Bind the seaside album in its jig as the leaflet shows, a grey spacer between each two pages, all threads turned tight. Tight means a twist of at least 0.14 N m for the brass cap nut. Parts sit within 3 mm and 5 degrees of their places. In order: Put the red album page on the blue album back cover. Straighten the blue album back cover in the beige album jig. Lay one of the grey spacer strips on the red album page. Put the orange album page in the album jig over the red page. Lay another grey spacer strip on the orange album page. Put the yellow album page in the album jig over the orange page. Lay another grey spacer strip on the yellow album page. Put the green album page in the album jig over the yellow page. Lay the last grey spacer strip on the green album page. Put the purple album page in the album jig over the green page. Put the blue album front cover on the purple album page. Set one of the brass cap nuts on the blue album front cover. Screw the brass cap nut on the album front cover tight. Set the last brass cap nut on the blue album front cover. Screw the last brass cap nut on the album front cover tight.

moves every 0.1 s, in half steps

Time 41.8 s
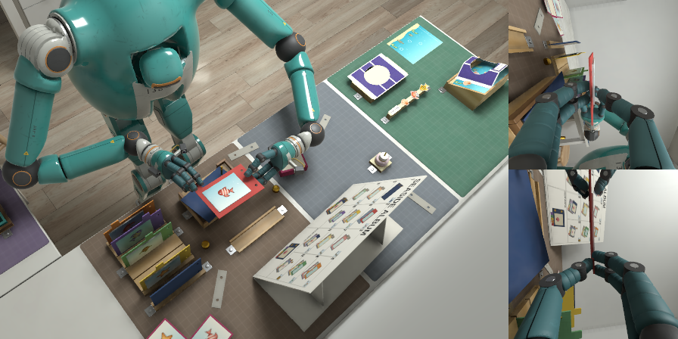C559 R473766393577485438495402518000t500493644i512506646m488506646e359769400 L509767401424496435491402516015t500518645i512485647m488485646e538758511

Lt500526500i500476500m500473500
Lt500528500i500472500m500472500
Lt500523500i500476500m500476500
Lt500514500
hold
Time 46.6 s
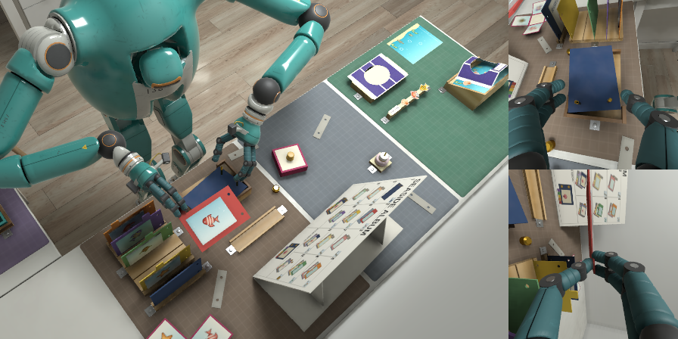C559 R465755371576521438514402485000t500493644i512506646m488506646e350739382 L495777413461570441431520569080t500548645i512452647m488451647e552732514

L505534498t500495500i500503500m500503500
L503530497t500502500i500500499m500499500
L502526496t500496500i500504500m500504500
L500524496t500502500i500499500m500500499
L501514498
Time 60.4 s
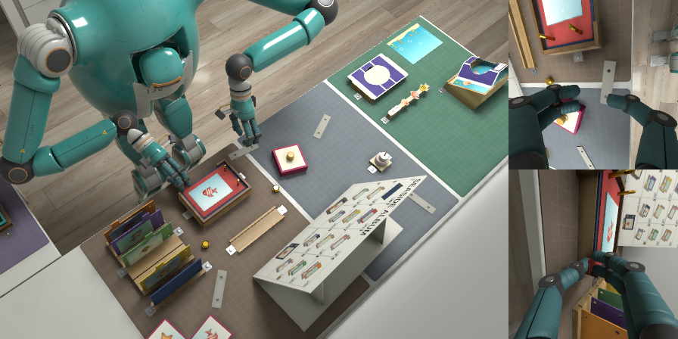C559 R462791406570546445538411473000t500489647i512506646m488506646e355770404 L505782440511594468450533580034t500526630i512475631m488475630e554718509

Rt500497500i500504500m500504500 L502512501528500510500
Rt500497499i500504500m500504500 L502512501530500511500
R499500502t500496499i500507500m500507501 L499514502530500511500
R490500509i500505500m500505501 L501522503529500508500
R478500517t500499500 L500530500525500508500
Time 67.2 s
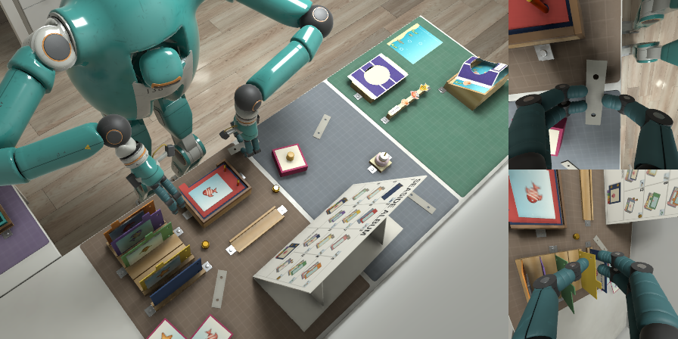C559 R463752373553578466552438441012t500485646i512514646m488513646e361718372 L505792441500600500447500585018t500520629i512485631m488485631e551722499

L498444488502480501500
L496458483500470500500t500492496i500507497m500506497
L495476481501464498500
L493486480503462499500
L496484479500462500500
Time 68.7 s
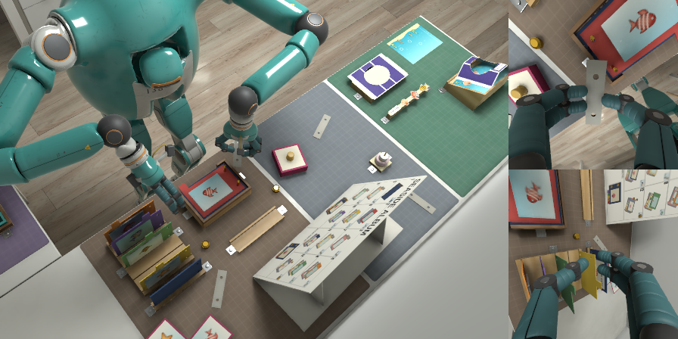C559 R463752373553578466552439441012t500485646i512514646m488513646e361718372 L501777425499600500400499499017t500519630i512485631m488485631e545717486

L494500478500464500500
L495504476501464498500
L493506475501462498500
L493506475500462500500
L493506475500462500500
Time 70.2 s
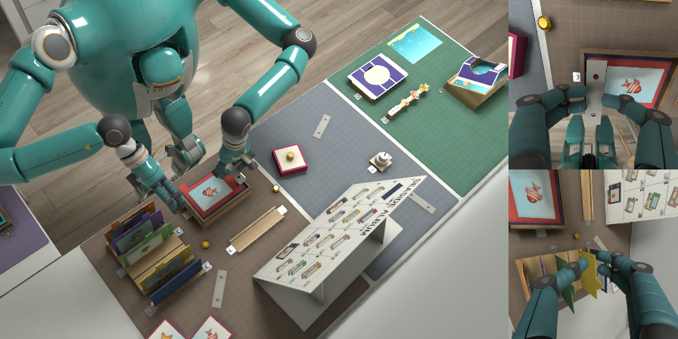C559 R463752373552578466553439441012t500485646i512514646m488513646e361718372 L497780412499600500425499434017t500519630i512485631m488485631e538720476

R457506493517502516500
R442508488524500521500
R434510487527500522500
R431510488529500523500
R431510488530500526500 Lm500506498
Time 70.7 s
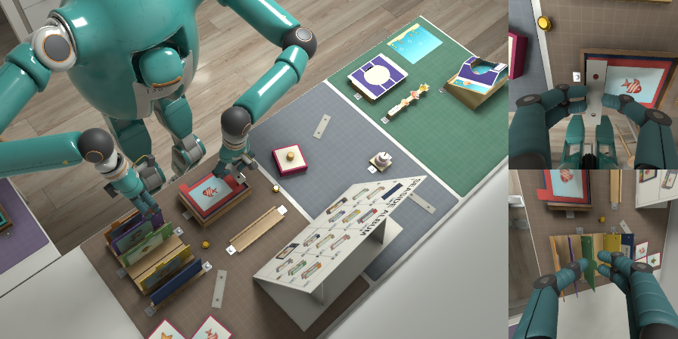C559 R446755370534593486562466429012t500485646i512514646m488513646e352710375 L497780412499600500425499434017t500519630i512485631m488485631e538720476

R432510486530500526500
R432510486528502525500
R433512489528502525500
R437514489527500524500
R452528490519500517500
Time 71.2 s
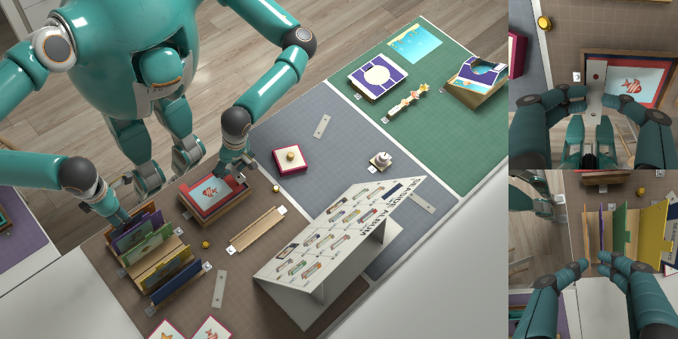C559 R428759367513599511566499425012t500485646i512514646m488513646e347706377 L497780412499600500425499434017t500519630i512485631m488485631e538720476

R469538496512500512500e495502502
R483528499
hold
hold
hold
R502516501 L499506502
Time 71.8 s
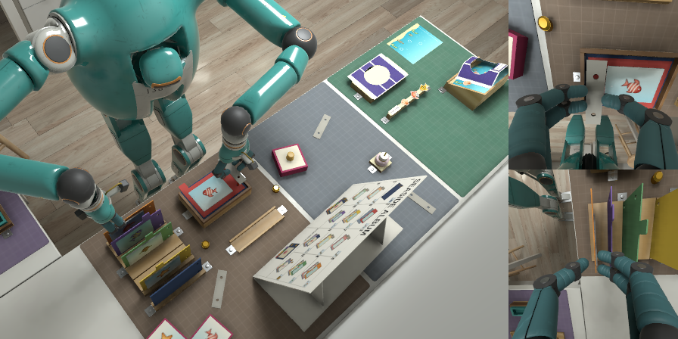C559 R425764367509599514566505425012t500485646i512514646m488513646e346706378 L497780412499600500425499434017t500519630i512485631m488485631e538720476

R502532501 L499512502
R500536500 L499516502
R498528499 L499514502
R499516502
hold
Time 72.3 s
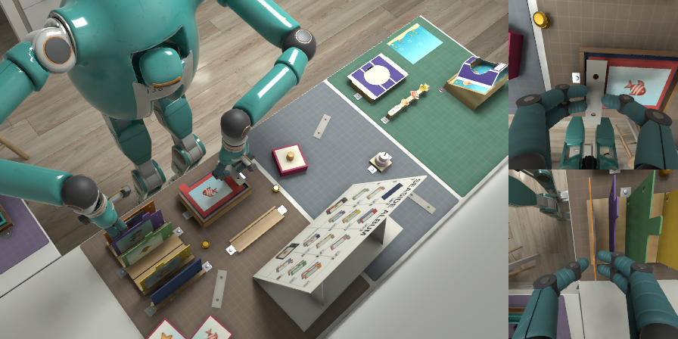C559 R425771367509599514566505425012t500485646i512514646m488513646e346709378 L497783413499600500425499434017t500519630i512485631m488485631e538722476

R500500500 L500500500
hold
Rt500506499i500497500m500496500
Ri500496500 L500504500
Rt500506499m500495500 L500508500
Rt500505500i500496500m500495500 L500512500
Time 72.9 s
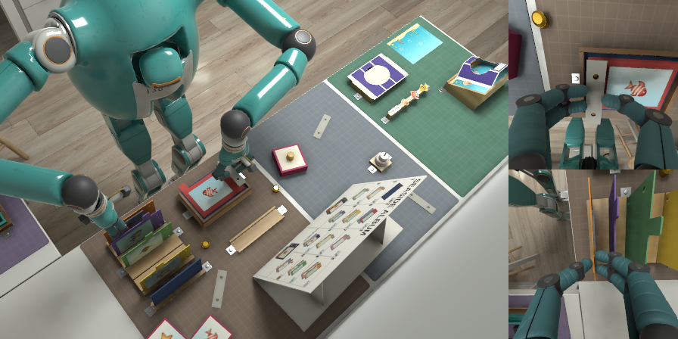C559 R425771367509599514566505425003t500490645i512511646m488510646e346709378 L497784413499600500425499434017t500519630i512485631m488485631e538722476

Ri500496500m500495500 L500514500
Rt500499500i500496500m500500499 L500514500
Ri500496501m500500499 L500512500
Rt500505498i500498499m500495498 L500512500
Rt500517492i500491495m500487495 L500512500
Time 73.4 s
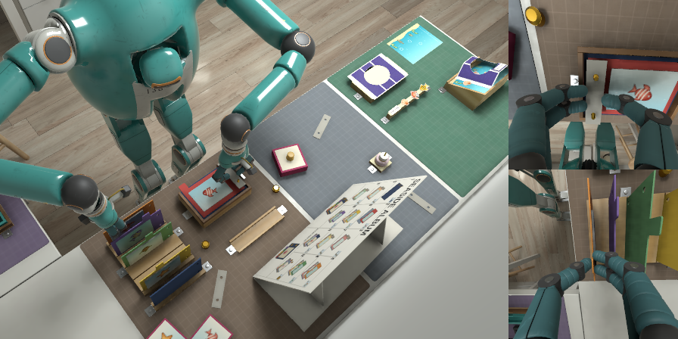C559 R425771367509599514566505425000t500492645i512507647m488507646e346709378 L497788413499600500425499434017t500519630i512485631m488485631e537724476

Rt500525487i500485492m500482492
Ri500484491m500482491 L498502499
Rt500522487m500480491
Rt500524485i500481490m500478489 L500500500
R500496500 Lt500493496i500505498m500504499
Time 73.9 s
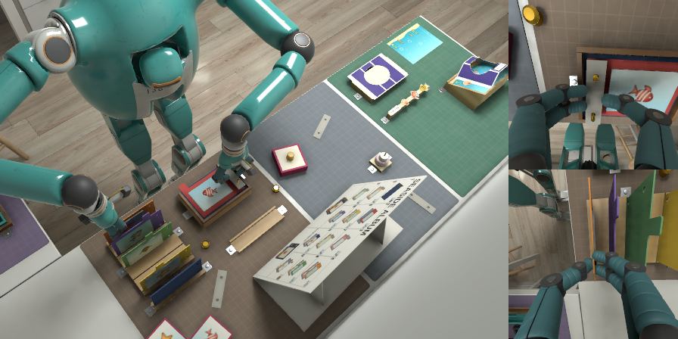C559 R425771367509599514566505425000t500494645i512506646m488507646e346709378 L497788413499600500425499434017t500519630i512485631m488485631e537725476

R503478499i500482490 L500506500t500498499i500502500m500501500
R503456499 L500512500t500501500i500499500m500499500
R503436499 L500514500t500503500i500498499m500498499
R503422497t500519489i500485492m500484492 L500510500t500504500i500496499m500496499
R503406497t500517491i500487494m500486493 Lt500504500i500493500m500493500
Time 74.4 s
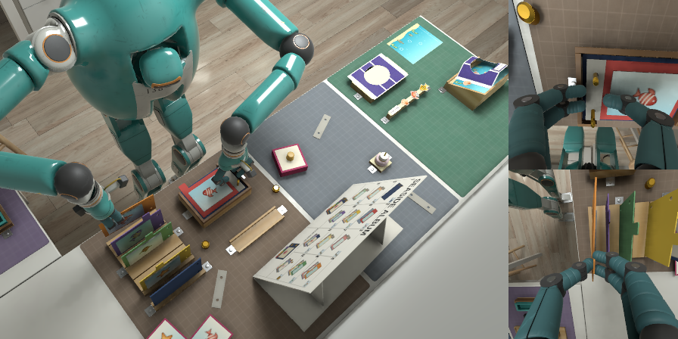C559 R425756367509599514566504425000t500494645i512507646m488506646e347705377 L497791413499600500425499434023t500522630i512482631m488482631e537726476

R507396499 Lt500502500i500495500m500495500
R517398501495500496500
R529414504489500489500 L499498502
R544450508481500483500 L499482502
R555488513474500478500 L502464501498500499500
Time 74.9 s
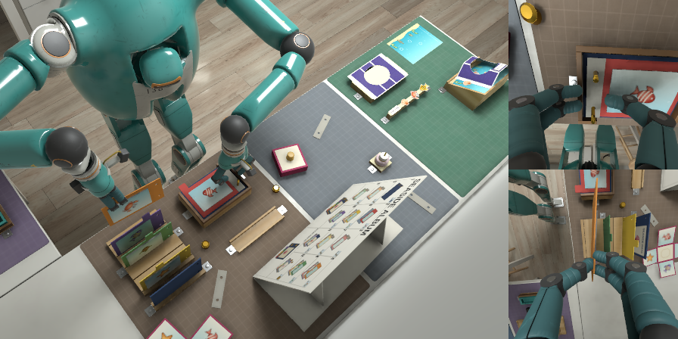C559 R433735367518598503565490425000t500494645i512508646m488506646e351699376 L497788413499600500425499434028t500524630i512478631m488478631e537725476

R562510513472500475500 L508452501494500498500
R562516513472500475500t500518490i500485492m500484492 L514450504488500497500
R562514513472498475500t500517491i500486493m500485493 L525456506481500494500
R562514513472498475500 L535462509472500490500
R563516511470500474500 L541464511468500489500
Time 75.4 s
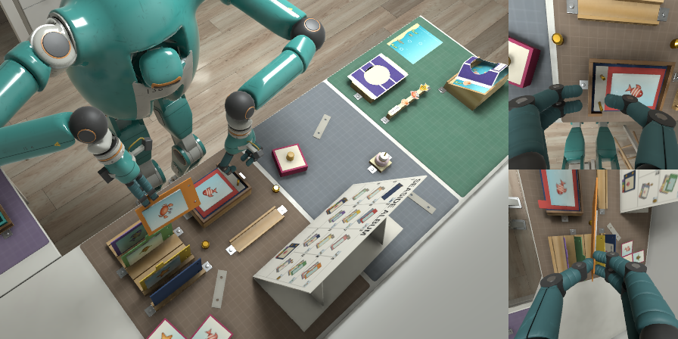C559 R450738370540589478560456432000t500494645i512508646m488506646e354703374 L503776414505598482424492435028t500524630i512478631m488478631e543719483

R564518512470500474500 L540466513466500488500
R561522511472500475500t500518490i500485492m500484492 L540466513468500489500
R557526509472500475500t500516491i500486493m500485493 L539466510470500489500
R554532510472500473500 L532472507473500491500
R549538512470500472500 L523480508479500493500e515490541
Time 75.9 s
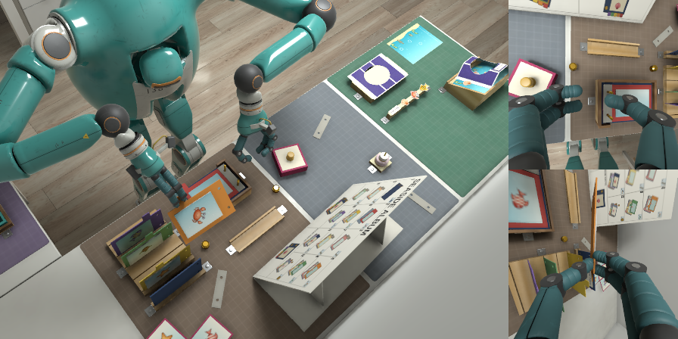C559 R467745373560568458545428447000t500494645i512507646m488506646e362715372 L513767416515589456423482439028t500524630i512478631m488478631e552716499

R541544515470500472500t500519489i500484492m500483491 L514488504488500497500
R534548523470500472500t500516491i500486493m500485492 L506496501496500498500
R524554530472500473500t500517491i500485493m500484492
R516554539472500473500e506598531
R507554551470500472500t500516492i500486493m500485493e501602544
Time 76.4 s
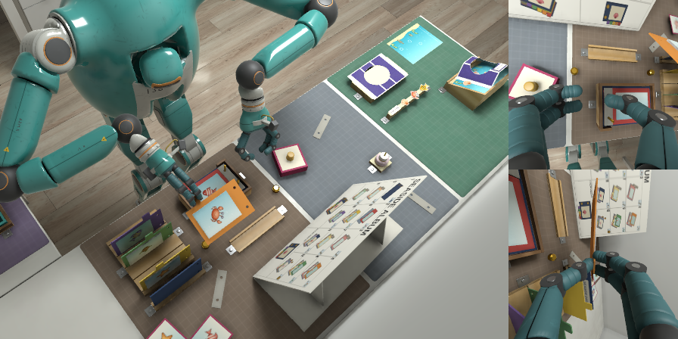C559 R474757380572542445527410466000t500494645i512507646m488506646e366739376 L515766416516587453423481439028t500524630i512478631m488478631e553715502

R500554561470500472500e494606556
R490552570471502470500e486604570
R482552577471502470500e478596578
R475548585474500474500e475582580
R471544583475500476500e475566574
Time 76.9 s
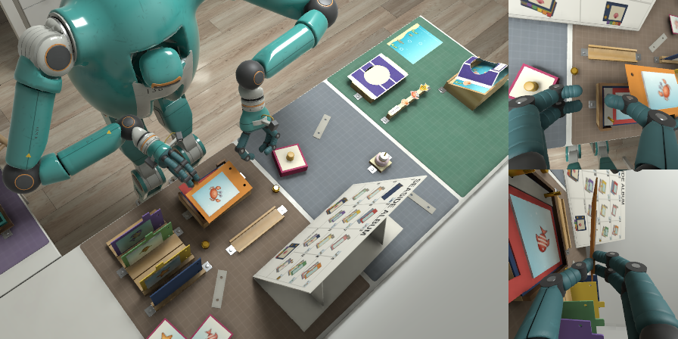C559 R470772402578506437500400491000t500494645i512507646m488506646e362765395 L515766416516587453423481439028t500524630i512478631m488478631e553715502

R477538569478500480500e485548561
R485530550481500483500e494534545
R493516527489500489500 L500500500
hold
hold
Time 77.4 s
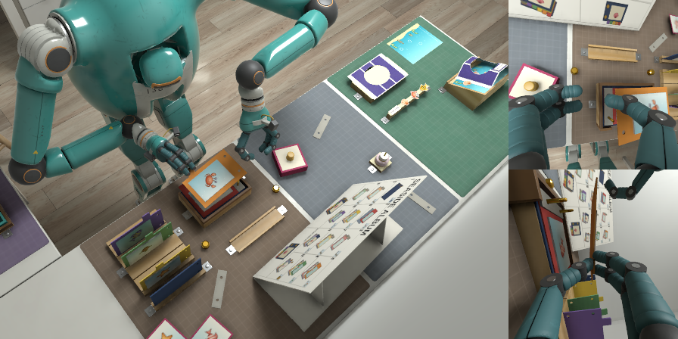C559 R467777411577491437490400502000t500494645i512507646m488506646e360773405 L515766417516587453423481439028t500524630i512478631m488478631e553715502

R501500498
hold
R500506500497500503500
R500514500492502508500
R498520499490504509500
R498520499491504507500
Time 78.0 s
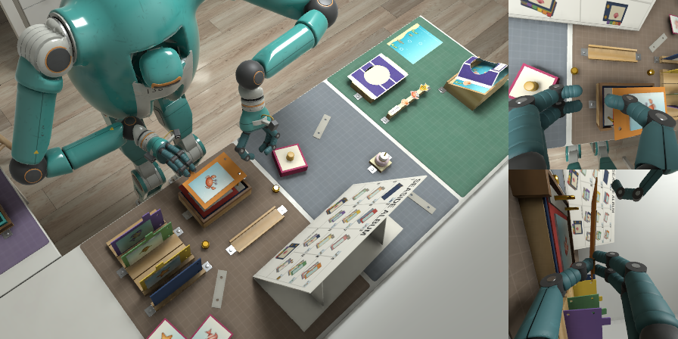C559 R467780411577492436495400506000t500494645i512507646m488506646e360774406 L515766417516587453423481439028t500524630i512478631m488478631e553715502

R500518500491502507500
R500516500492502508500
R500512500496502505500
hold
hold
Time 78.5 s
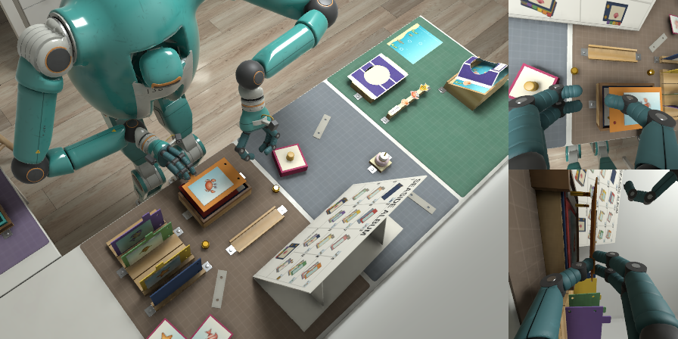C559 R467783410576492435499401512000t500494645i512507646m488506646e361775407 L515766417516587453423481439028t500524630i512478631m488478631e553715502

hold
R500504500499500502500
R500510500500500504500
R500510500505502509500
R498508499511502511500
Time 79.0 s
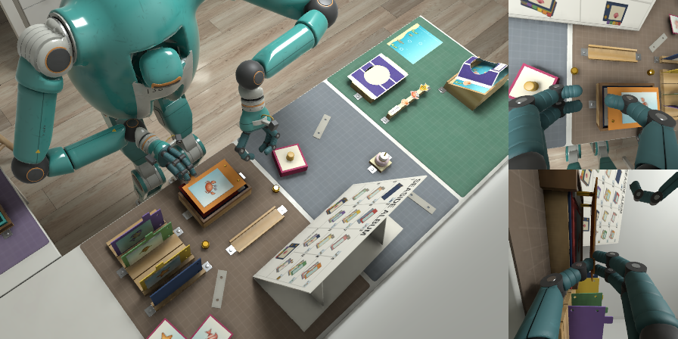C559 R467785410575497434504401509000t500494645i512507646m488506646e361775407 L515766417516587453423481439028t500524630i512478631m488478631e553715502

R501508498515500515500m500484492e499494491
R501510498519500521500e503492488
R501510498521500526500e505494489
R500512500523500527500e507496490
R500514500523500527500e513496490
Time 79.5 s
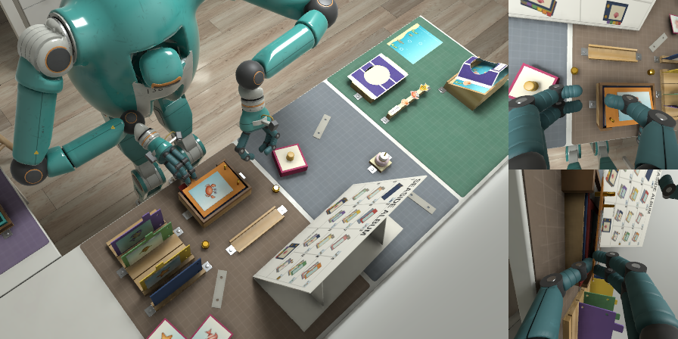C559 R467788410574522436522403493000t500493645i512507646m488506646e361774405 L515767417516587453423481439028t500524630i512478631m488478631e553715502

R500512500522500525500e515496489
R499510502519500521500e517498490
R499510502516500518500e517498492
R500508500509500510500t500520489i500485493m500483491
R500504500t500520489i500486493m500484491
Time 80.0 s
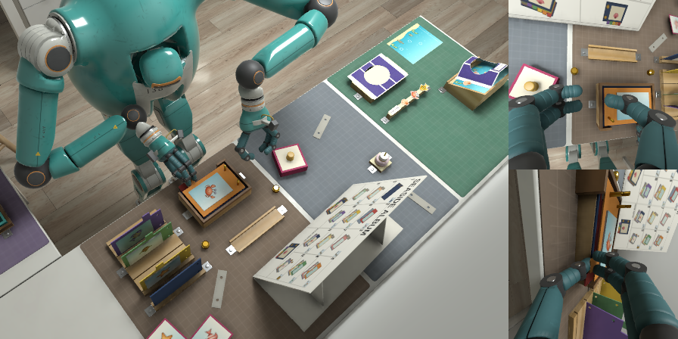C559 R467790411569542441538410480000t500492646i512507646m488506646e365773402 L515766417516587453423481439028t500524630i512478631m488478631e553715502

Rt500522487i500484492m500482490
Rt500524485i500482491m500480489
Rt500520489i500485493m500484492 L504500502500502500500t500503500i500497500m500497500
Rt500507497i500496498m500494498 L519506517504510500500
Rt500499500i500502500m500501500 L536512533510520498500t500502500
Rt500497500i500503500m500502500 L550518547512528497500
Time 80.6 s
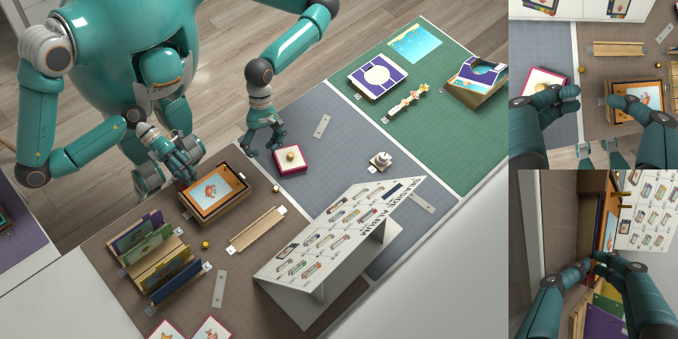C559 R467791411569543441538410479000t500491646i512508646m488507646e365773402 L520768421512589456417485447033t500526630i512475631m488475631e554714507

Rt500496500i500503500m500503500 L558520553514532497500
Rt500496500i500504500m500504500 L561520556517534496500
R497500501t500495499i500507500m500506500 L559520555517534496500
R490500509i500505501m500506501 L560520554515536495500
R480500517i500502501m500504501 L560522554515536495500
